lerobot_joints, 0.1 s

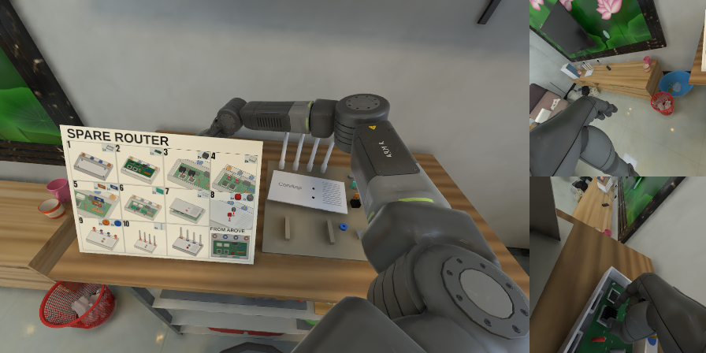R joints 97 48 -105 77 92 -39 3, 631 -269 49, 0 0 -100, 89 45 0, 8, tips 15 31 124, 15 64 125, 7 43 74, -10 40 66, -21 39 59. L joints 85 104 -33 127 99 -94 37, 297 418 326, 0 0 -100, -98 -17 0, 96, tips 15 12 123, 21 -106 124, 4 -106 125, -13 -107 122, -28 -104 102. Torso joints 223. Base. Head -39 40. Camera 112 -53 532, 52 -48 -71, -63 -77 7
{"right_j1.pos": 96.8, "right_j2.pos": 47.9, "right_j3.pos": -104.6, "right_j4.pos": 76.9, "right_j5.pos": 91.8, "right_j6.pos": -39.3, "right_j7.pos": 3.1, "right_grip.pos": 8, "right_thumb_x.pos": 15.2, "right_thumb_y.pos": 30.8, "right_thumb_z.pos": 124.3, "right_index_x.pos": 15.1, "right_index_y.pos": 63.6, "right_index_z.pos": 125.4, "right_middle_x.pos": 6.7, "right_middle_y.pos": 43.4, "right_middle_z.pos": 74.1, "right_ring_x.pos": -9.8, "right_ring_y.pos": 40.3, "right_ring_z.pos": 66.0, "right_little_x.pos": -21.2, "right_little_y.pos": 39.1, "right_little_z.pos": 59.5, "left_j1.pos": 84.8, "left_j2.pos": 103.6, "left_j3.pos": -32.9, "left_j4.pos": 127.1, "left_j5.pos": 98.8, "left_j6.pos": -94.4, "left_j7.pos": 36.8, "left_grip.pos": 100, "left_thumb_x.pos": 15.1, "left_thumb_y.pos": 12.0, "left_thumb_z.pos": 123.1, "left_index_x.pos": 21.1, "left_index_y.pos": -105.7, "left_index_z.pos": 124.2, "left_middle_x.pos": 4.0, "left_middle_y.pos": -106.2, "left_middle_z.pos": 125.3, "left_ring_x.pos": -12.5, "left_ring_y.pos": -106.9, "left_ring_z.pos": 121.5, "left_little_x.pos": -28.1, "left_little_y.pos": -104.4, "left_little_z.pos": 102.2, "t1.pos": 222.6, "forward.pos": 0.0, "left.pos": 0.0, "turn_left.pos": 0.0, "pan.pos": -39.3, "tilt.pos": 40.1}

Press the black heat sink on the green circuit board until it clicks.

{"right_j1.pos": 95.9, "right_j2.pos": 47.6, "right_j3.pos": -104.5, "right_j4.pos": 76.3, "right_j5.pos": 91.6, "right_j6.pos": -38.6, "right_j7.pos": 2.7, "right_grip.pos": 2, "right_thumb_x.pos": 15.2, "right_thumb_y.pos": 36.8, "right_thumb_z.pos": 122.3, "right_index_x.pos": 16.1, "right_index_y.pos": 56.6, "right_index_z.pos": 123.4, "right_middle_x.pos": 6.7, "right_middle_y.pos": 43.5, "right_middle_z.pos": 73.1, "right_ring_x.pos": -9.8, "right_ring_y.pos": 40.3, "right_ring_z.pos": 65.0, "right_little_x.pos": -21.3, "right_little_y.pos": 39.1, "right_little_z.pos": 58.5, "left_j1.pos": 84.8, "left_j2.pos": 103.6, "left_j3.pos": -32.9, "left_j4.pos": 127.1, "left_j5.pos": 98.8, "left_j6.pos": -94.4, "left_j7.pos": 36.8, "left_grip.pos": 100, "left_thumb_x.pos": 15.1, "left_thumb_y.pos": 12.0, "left_thumb_z.pos": 123.1, "left_index_x.pos": 21.1, "left_index_y.pos": -105.7, "left_index_z.pos": 124.2, "left_middle_x.pos": 4.0, "left_middle_y.pos": -106.2, "left_middle_z.pos": 125.3, "left_ring_x.pos": -12.5, "left_ring_y.pos": -106.9, "left_ring_z.pos": 121.5, "left_little_x.pos": -28.1, "left_little_y.pos": -104.4, "left_little_z.pos": 102.2, "t1.pos": 222.6, "forward.pos": 0.0, "left.pos": 0.0, "turn_left.pos": 0.0, "pan.pos": -39.3, "tilt.pos": 40.1}
